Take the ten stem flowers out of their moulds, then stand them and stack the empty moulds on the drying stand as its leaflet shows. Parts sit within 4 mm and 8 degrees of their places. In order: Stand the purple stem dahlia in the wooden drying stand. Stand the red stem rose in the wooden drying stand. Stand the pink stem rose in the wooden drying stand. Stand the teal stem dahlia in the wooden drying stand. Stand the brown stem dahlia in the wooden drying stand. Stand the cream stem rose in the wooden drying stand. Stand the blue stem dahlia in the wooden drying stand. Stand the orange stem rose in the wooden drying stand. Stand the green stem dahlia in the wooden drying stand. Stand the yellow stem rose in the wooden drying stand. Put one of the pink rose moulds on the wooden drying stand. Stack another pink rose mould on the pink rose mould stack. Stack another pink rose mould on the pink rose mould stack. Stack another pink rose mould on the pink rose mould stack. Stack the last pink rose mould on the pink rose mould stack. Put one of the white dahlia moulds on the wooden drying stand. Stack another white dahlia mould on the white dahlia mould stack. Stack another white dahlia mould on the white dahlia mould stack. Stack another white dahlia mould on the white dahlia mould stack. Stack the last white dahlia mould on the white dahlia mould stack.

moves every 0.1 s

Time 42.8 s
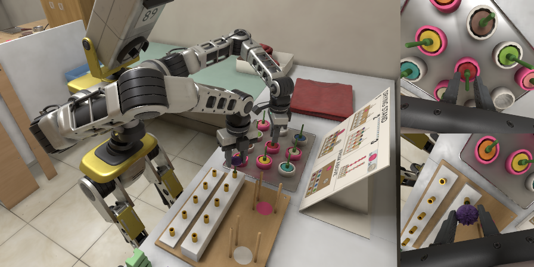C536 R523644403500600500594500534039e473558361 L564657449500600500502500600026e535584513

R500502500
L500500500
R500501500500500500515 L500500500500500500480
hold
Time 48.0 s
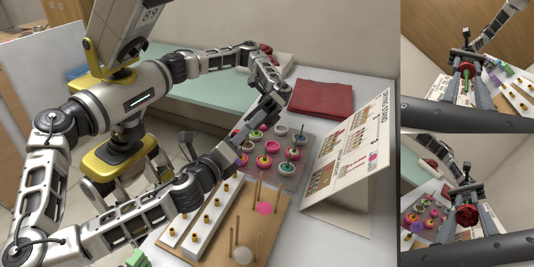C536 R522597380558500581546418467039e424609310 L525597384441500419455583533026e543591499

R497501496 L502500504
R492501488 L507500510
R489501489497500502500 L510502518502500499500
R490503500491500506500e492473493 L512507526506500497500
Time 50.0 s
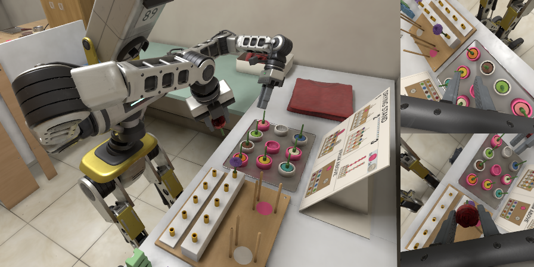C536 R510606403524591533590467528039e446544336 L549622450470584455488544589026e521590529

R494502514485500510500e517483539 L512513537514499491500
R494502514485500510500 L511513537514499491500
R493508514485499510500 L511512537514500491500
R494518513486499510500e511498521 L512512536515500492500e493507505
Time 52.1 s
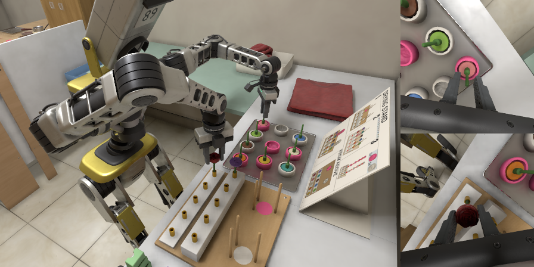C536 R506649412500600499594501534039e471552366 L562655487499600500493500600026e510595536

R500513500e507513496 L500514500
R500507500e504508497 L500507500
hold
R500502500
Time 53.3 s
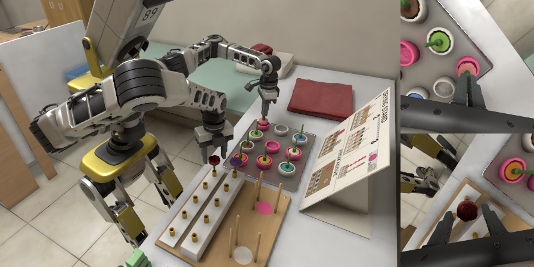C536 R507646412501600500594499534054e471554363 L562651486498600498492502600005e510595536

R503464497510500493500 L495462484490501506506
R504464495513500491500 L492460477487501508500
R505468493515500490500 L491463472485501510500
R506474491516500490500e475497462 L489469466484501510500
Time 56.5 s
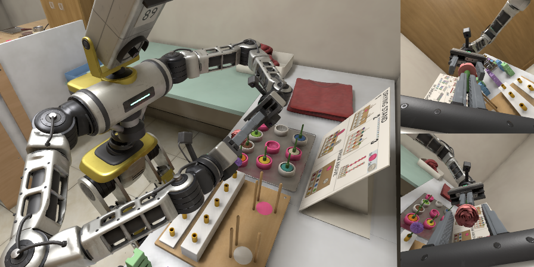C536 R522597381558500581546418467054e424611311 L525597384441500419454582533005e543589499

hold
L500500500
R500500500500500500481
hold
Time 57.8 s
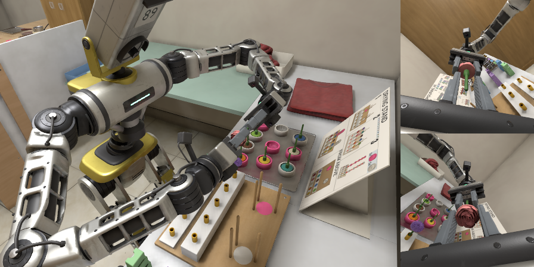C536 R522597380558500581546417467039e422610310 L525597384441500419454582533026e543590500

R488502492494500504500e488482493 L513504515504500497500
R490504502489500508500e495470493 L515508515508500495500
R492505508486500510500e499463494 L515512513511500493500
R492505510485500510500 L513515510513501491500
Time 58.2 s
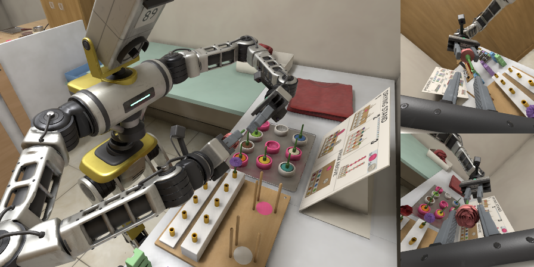C536 R517599379558518580554419479039e419599308 L532601391442513420460582542026e541587504

R492505510484500510500 L513515509514501490500
R492506511484499511500 L514515509514500490500
R492505511485500511500 L514515510514499491500e499485498
R492505510485500511500 L514515510514500491500
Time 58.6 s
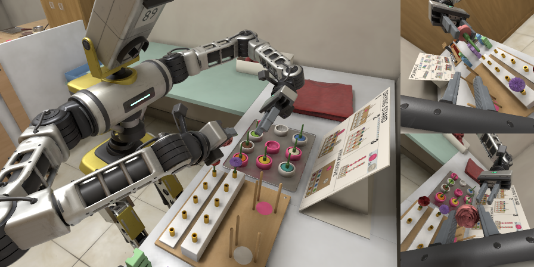C536 R514601383553542574566425495039e422583308 L537606395445535424471577556026e541581503

R492505509484500511500 L514514510514500491500
R492505509484500511500 L515514510514500491500
R491504510485500510500 L515514511513500490500
R491504510485500510500e515467516 L515514511513500490500
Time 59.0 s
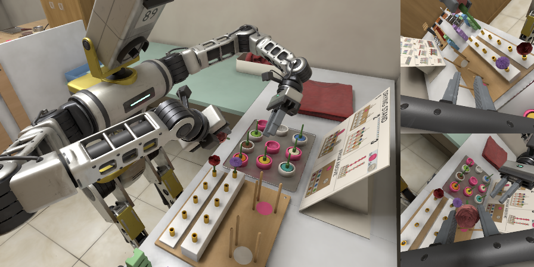C536 R510603387543569559579440513039e428569313 L545614400453560435483566573026e541577501

R491504509484500511500 L514514511514500491500
R491504509484500511500 L515514511514500491500
R491504509485500510500 L515513511514500491500
R491503509485500510500 L515513512514500491500
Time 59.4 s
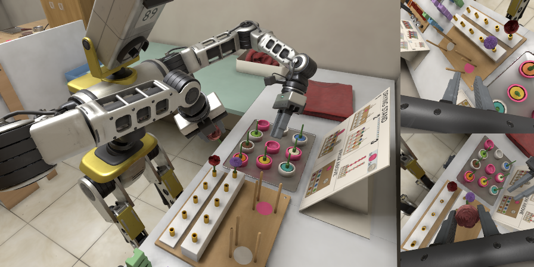C536 R506605391529587540588459525039e436556321 L552620405463578450492551586026e541572497

R491502509485500511500 L515513512514500490500e500487490
R491502508485500511500 L515513512514500490500e500487489
R490502508485499510500 L515512511513500491500
R490504508485499510500 L516512512513500491500
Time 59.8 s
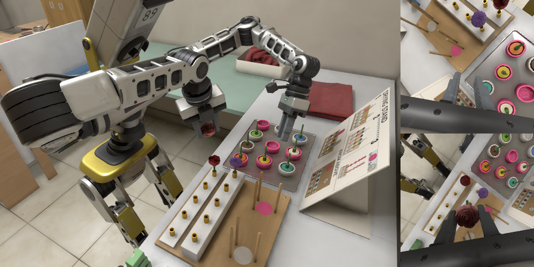C536 R502606395514597519593481532039e444546333 L559625410476591467498534594026e541567493

R491513508485500510500 L516512513514500490500e503498489
R492524507486500509500 L515512512514500490500
R495538504491500506500e519502519 L515513512514500491500e503500488
R498549501e517510509 L515514511513500491500e504502488
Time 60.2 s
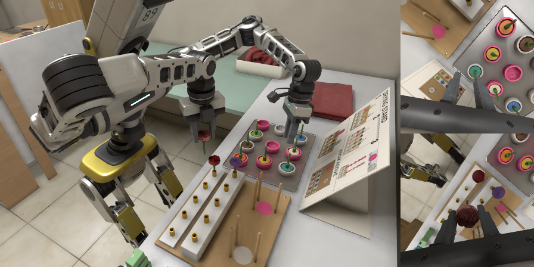C536 R499617398500600500594500534039e454544344 L566631415490599487502513599026e542566488

R500551500 L513522509511500493500e504504489
R500546501 L510528507509500494500e505507489
R500535501500500500500 L506526505505500496500e505511494
R500524500 L502519502e504513499
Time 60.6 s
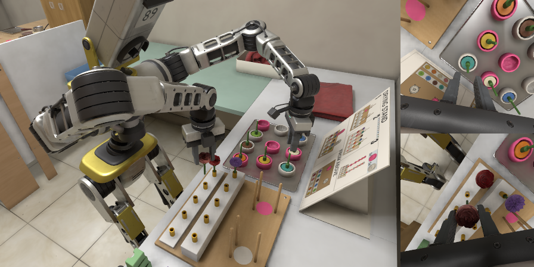C536 R499636398500600500594500534039e461550345 L570641418500600500503500600026e544570483

R499512500 L500510501500500500500e502509501
Le501504500
hold
hold
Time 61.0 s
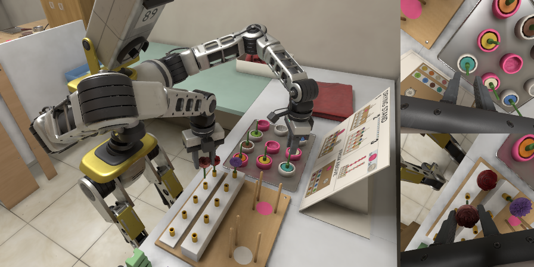C536 R498640398500600500594500534039e461552346 L570644418500600500503500600026e545572484

R501509500 L500508500
R501519500 L500517500
R501522500 L500524500
R500520500 L500527500
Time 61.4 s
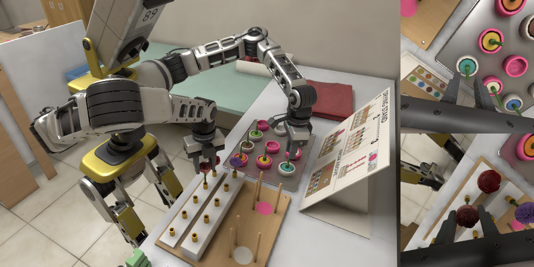C536 R499646398500600500594500534039e464555346 L570650418500600500503500600026e546575483

R500517500 L500522500
R500513500 L500514501
R500507500 L500506501
hold
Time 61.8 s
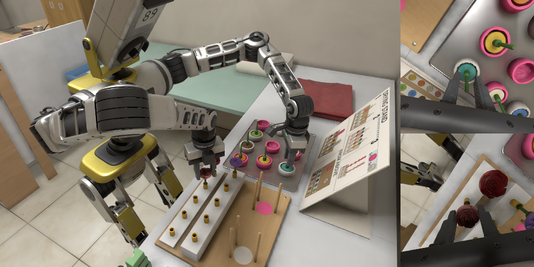C536 R499651398500600500594500534039e466558347 L570657419500600500503500600026e546578482

hold
R500501500500500500515 L500500500500500500480
hold
hold
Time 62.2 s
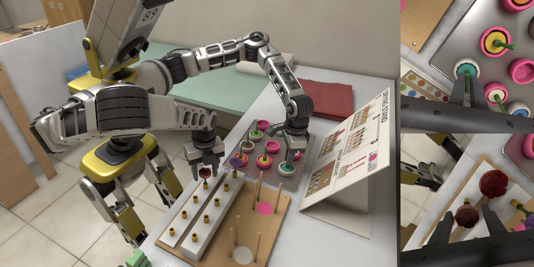C536 R499652398500600500594500534054e466558347 L570657419500600500503500600005e546578482

R499500500
R499498500 L500498499
R500490500 L500490499500500500497
R501480500501500499500 L500480499499500501500
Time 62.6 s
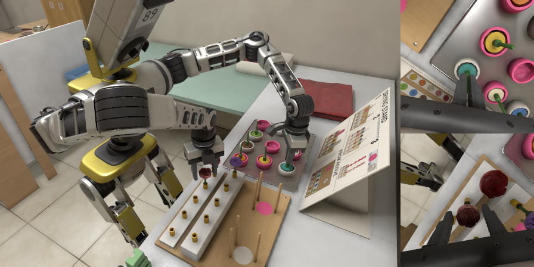C536 R499650398500600500594500534054e466557347 L570656418500600500503500600005e546577482

R502470499505500497500 L496469497495500504500
R504464499510500494500e476487477 L493462494490500507506e494490516
R506465498513500491500 L490460491487500509500
R507468497515500490500 L487463489485500510500
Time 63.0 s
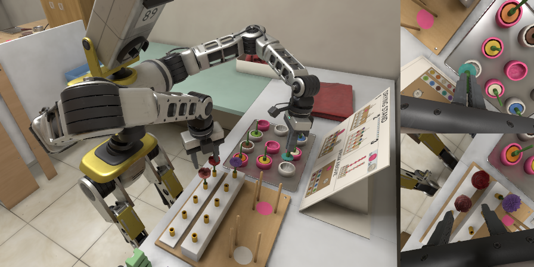C536 R500636398509599513594487533054e456552338 L567640416490599487502513599005e544574488

R509474495515500490500 L485470487485500510500
R509479494515500490500 L483476486485500510500
R510483493515500490500 L482481486485500511500
R510485492515500489500 L482483485484500511500
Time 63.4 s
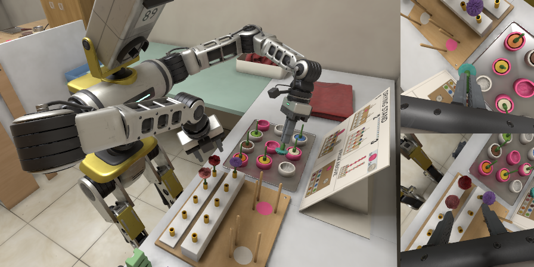C536 R504625395525591534590465527054e444557325 L560628410475590465498535594005e543576495

R511486491516500489500 L481484485484500510500
R510485491516500490500 L481484485485500510500
R510485491515500490500 L481483485485500511500
R510485491515500490500e480524484 L481483485485500511500e498506507
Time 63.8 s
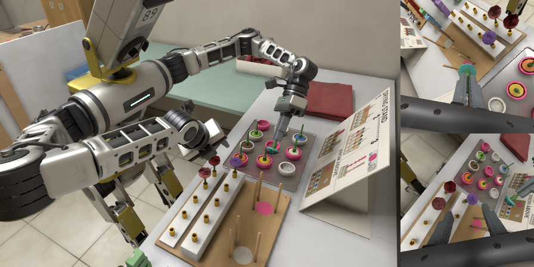C536 R509619391539575554582445517054e433568314 L551621404461575446490555583005e542580499

R510484491515500490500 L481483485485500510500
R510484491515500489500 L481482485484500510500
R510484491516500489500 L482482486484500511500
R510484490516500490500 L482482487485500511500
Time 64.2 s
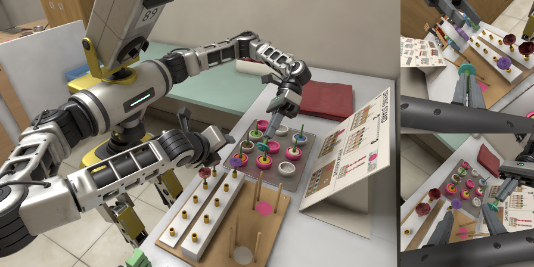C536 R513612387550553569571430502054e425581309 L543613398450553431480570568005e541584502

R509484489515500490500 L482482487485500510500
R509484490515500490500 L482482487484500510500
R509484490515500490500 L482482487484500510500
R509484489515500489500 L483482487485500510500
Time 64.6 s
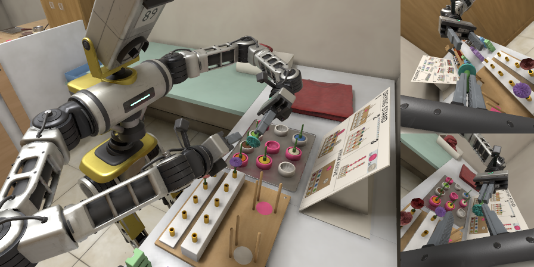C536 R517604382556527578559421485054e421596308 L535605392444527422467580551005e541589503

R508484489515500490500 L483482488486500510500e501508498
R507485491513500491500 L485484489487500509500
R505489493510500493500 L489488492490500507500
R504493495507500495500 L493492495493500505500
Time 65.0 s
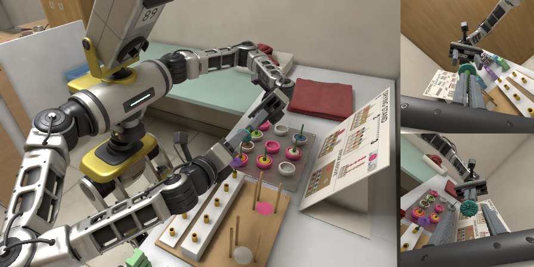C536 R520598378558504581548418470054e420608309 L528598387442504419456582536005e542593502

R502496498504500497500 L496496498
L499499500499500501500
hold
hold
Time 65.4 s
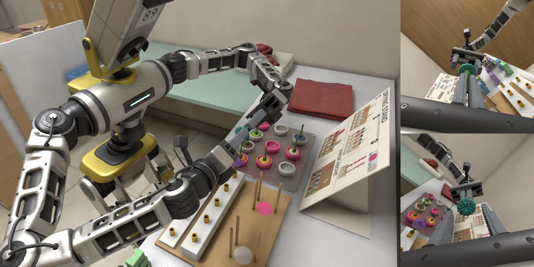C536 R520597377558500581546417467054e421611310 L527597387442500419454582533005e542594502

R502500504 L497500496
R505500508 L495500492
R506500508 L495500492
R504500506 L496500495
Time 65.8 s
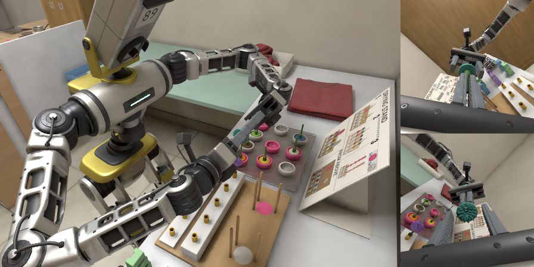C536 R522597380558500581546418467054e423611311 L526597385442500419454582533005e543594500

R502500503 L497500497
L499500499
hold
R500500500500500500481
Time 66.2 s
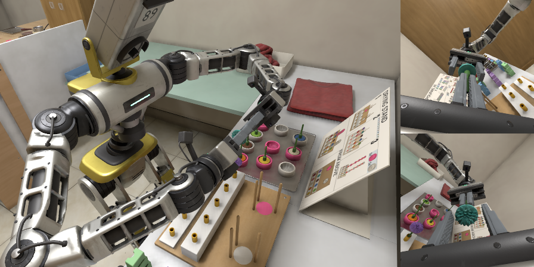C536 R523597380558500581546417467054e424611311 L525597384442500419454582533005e543594499

hold
R500500500
hold
R500500500500500500495 L499501500500501500521
hold
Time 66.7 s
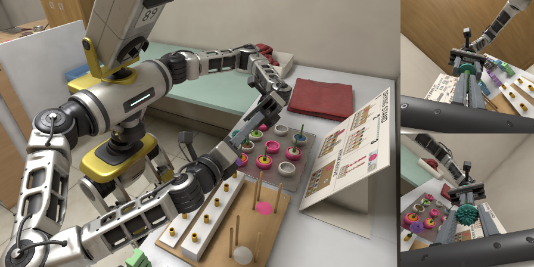C536 R522597381558500581546418467038e424611311 L525597384441500419454582533005e543594499

hold
L500500500
hold
hold
R499500499 L501500501
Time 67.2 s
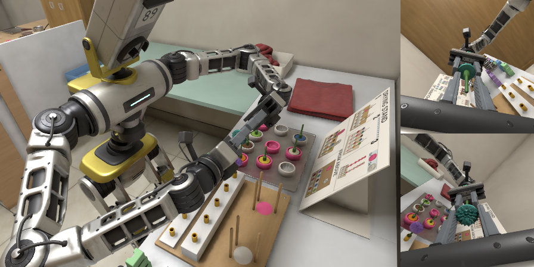C536 R523597380558500581546417467038e424611311 L525597384441500419454582533026e543594499

R494500492 L505500508
R489500486498500501500e485493495 L509501515501499499500
R491502491493500504500e489480493 L509505520505499496500
R495504499488500508500 L507510523509500494500
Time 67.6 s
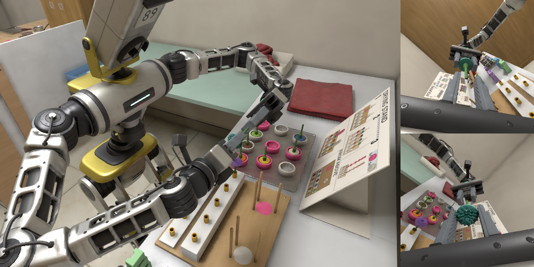C536 R519597377559505581548417471038e420607309 L528598389442504419456583536026e541593504

R498506505486500511500 L505514524512501492500
R499506507484500511500 L503516523514501490500
R499505507484500511500 L502515522515500490500
R499505507484500511500 L503515523515500490500
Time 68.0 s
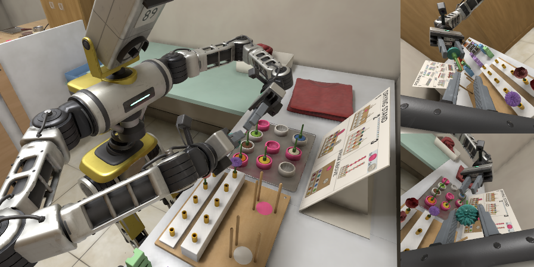C536 R519600379556529578560421487038e423591308 L530604398443525422467580550026e537589511

R499506507484500511500 L503516523515500490500
R499505506484500511500 L503516523515500490500
R499505506484500511500 L503516523515500490500
R498505506484500511500e517467513 L504515524515500490500
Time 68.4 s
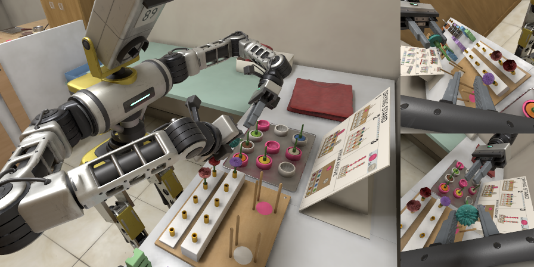C536 R518602382547559565575434507038e429576311 L532612410451553431480570569026e534587515

R498504506484500510500e516467515 L504515524515500490500
R498504506484500510500e518469518 L503515524515500490500
R498504506484500511500 L504514524515500490500
R498504505484500511500 L504514524515501490500
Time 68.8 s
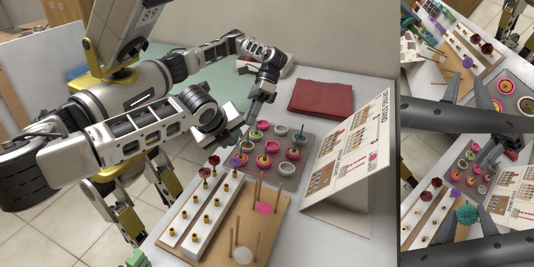C536 R517604384535580548585451521038e438563318 L534618421461574446490555583026e531586518

R498503505484500511500 L504514525514501491500
R497503505485500511500 L504514525514500491500
R497503506485500510500 L504514525515500490500e497497502
R498503505484500510500 L504514525515500490500e497496502
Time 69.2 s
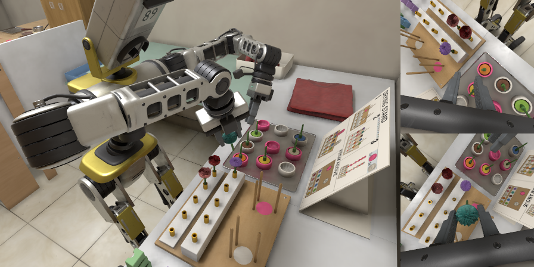C536 R516606387520594528591472530038e447554329 L536625432474589464498537593026e530585520

R498502504484500511500 L504513525515500490500
R497505505485500511500 L505513525515500490500
R497520504486499509500 L505512525515500490500
R498536503489499507500e519503520 L504514525514500490500
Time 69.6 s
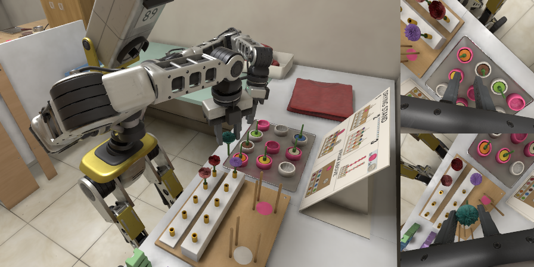C536 R515610389504600505594495534038e456549341 L538630443489598485502515599026e529585521

R499545502494500504500e516510510 L504522522513500492500
R500547501e512515501 L503528517510500494500
R500538500 L501527510506500496500
R500525500 L500520504
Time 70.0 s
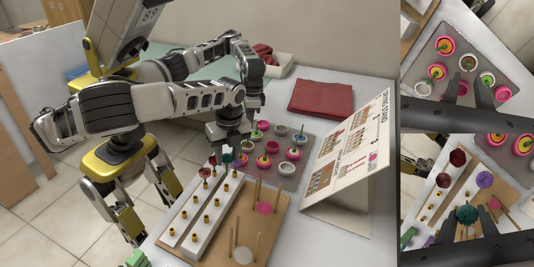C536 R515627389500600500594500534038e462555344 L540640450499600499502501600026e528587522

R500512500 L500510501
L500504500
hold
hold
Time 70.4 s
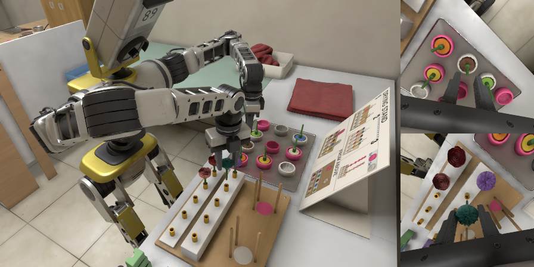C536 R515632389500600500594500534038e463556343 L540644451500600500502500600026e528588522

R500509500 L500507500
R500519500 L500516500
R500522501 L501524500
R501519500 L501527500
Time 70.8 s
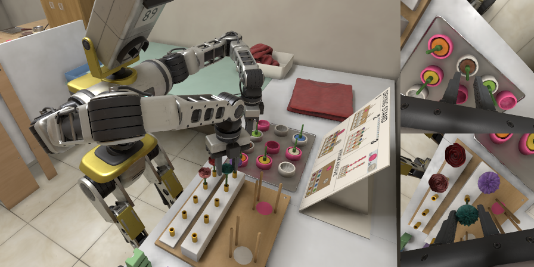C536 R515639389500600500594500534038e465559343 L540650451500600500502500600026e529589522

R500517500 L500522501
R500513500 L500514500
R500507500 L500506500
R500502500
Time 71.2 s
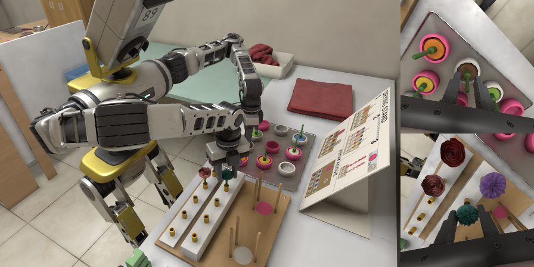C536 R515644389500600500594500534038e466562343 L540657451500600500502500600026e529590521

hold
R500501500500500500516 L500500500500500500480
hold
hold
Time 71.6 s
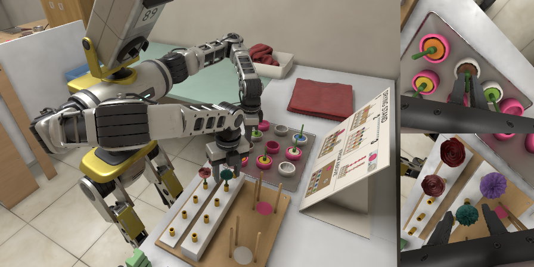C536 R515644389500600500594500534054e466562343 L540657451500600500502500600005e529590521

hold
R500498500 L500498500
R500490500 L500490499500500500497
R500481500501500499500 L500480498499500500500
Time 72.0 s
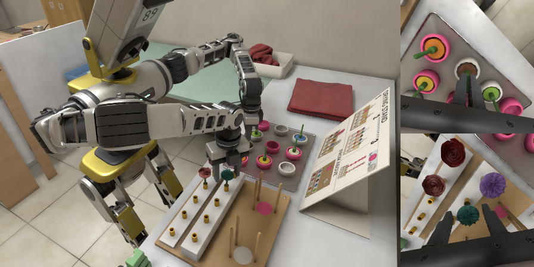C536 R515643389500600500594500534054e466561343 L540655451500600500502500600005e529589521

R501476500505500496500 L498469495495500503500
R502475500510500493500e482492481 L497462490490500507506
R503478499514500491500e478496476 L497461484487500509500
R503482499515500491500e477503472 L496463481486500510500
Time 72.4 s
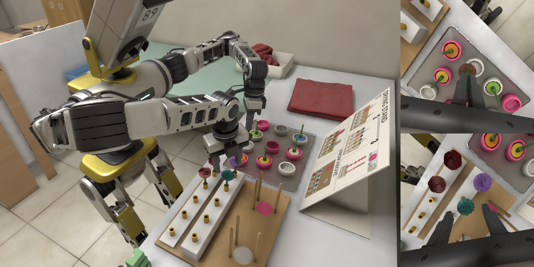C536 R516632389510599513593486533054e458558336 L539640447491599487502513599005e527588524

R503484498515500490500e478508472 L495469477485500511500
R503485497515500490500 L495476474484500511500
R503486496516500490500 L495481472484500510500
R503485496516500490500 L495483471485500510500
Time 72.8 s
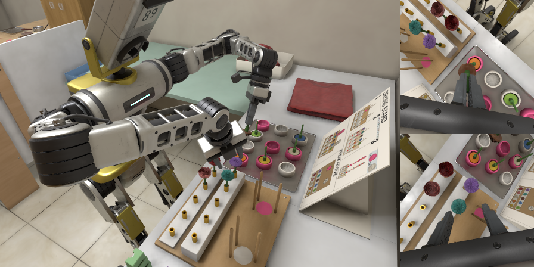C536 R517625388525590535589464527054e448563324 L536628436475590465498536593005e527587523

R503486495515500490500 L495484471485500510500
R503486495515500490500 L495484471484500510500
R503485495515500490500 L495483471484500510500
R502485495515500490500 L495483471485500510500e507496491
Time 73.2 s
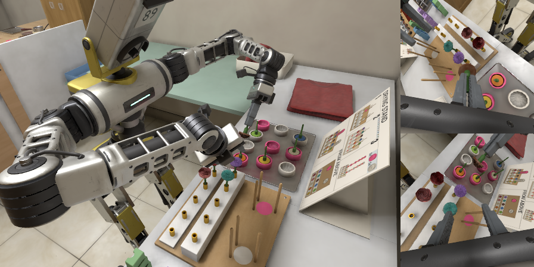C536 R518619386539575554582445517054e438572315 L534621423461574446490555583005e530587520

R502485495515500490500 L495483472485500511500
R502484494515500489500 L495482472484500510500
R503484494516500489500 L495483472485500510500
R502484494516500490500 L496482472485500510500
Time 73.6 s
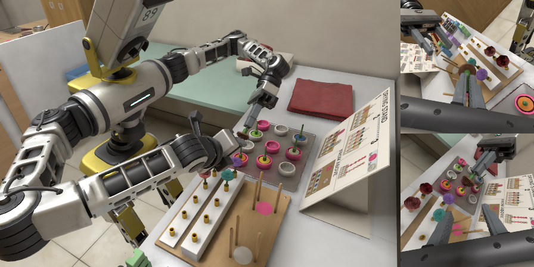C536 R519612383550553569571430502054e429584310 L531613410450553431480570569005e534586516

R502484494515500490500 L496482472484500511500
R502484494515500490500 L496482473484500511500
R501484494515500490500 L496482473485500510500
R501483493515500490500 L496481474485500510500
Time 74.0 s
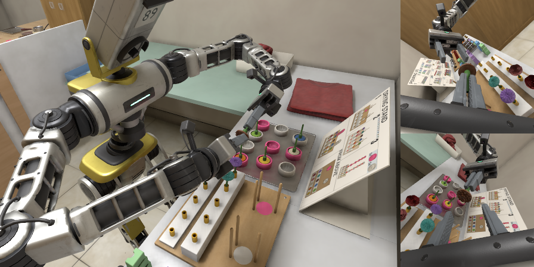C536 R520604380556527578559421485054e423597308 L529605398443527422468579551005e538589509

R501484493515500490500e492528502 L497482475485499510500e510507484
R501486494514500491500 L497484478487499509500
R501489495510500493500 L498488483490500507500
R501493497507500495500 L499492489493500505500
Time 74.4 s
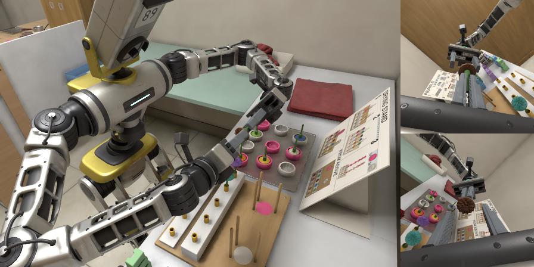C536 R520598377559504581548418469054e421608309 L527598388442504419456582536005e541592503

R500496499 L499496495
L500499499499500500500
hold
L500500500
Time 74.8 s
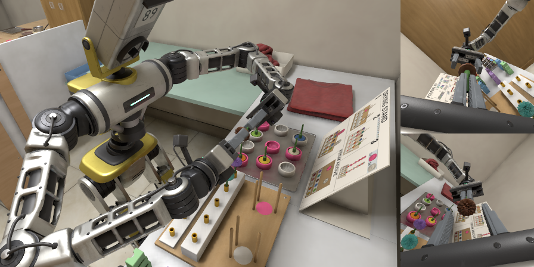C536 R520597377559500581546418467054e420610310 L527597387441500419454583533005e542593502

hold
hold
L499500500
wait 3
R503500504 L497499496
